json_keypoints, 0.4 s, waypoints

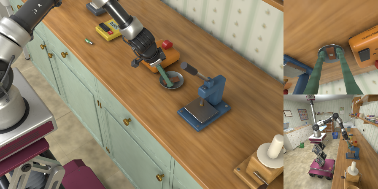R 663 -93 24, 38 -14 -91, 33 94 0, 39. Camera -10 -835 1062, 39 54 -75, 79 -61 -3
{"arm": {"points": [616.8, -76.0, 133.9, 653.1, -120.5, 24.5, 672.8, -64.6, 24.3]}}

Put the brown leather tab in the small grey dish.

{"arm": {"points": [612.1, -72.9, 158.6, 644.6, -130.4, 49.4, 673.5, -48.1, 49.4]}}
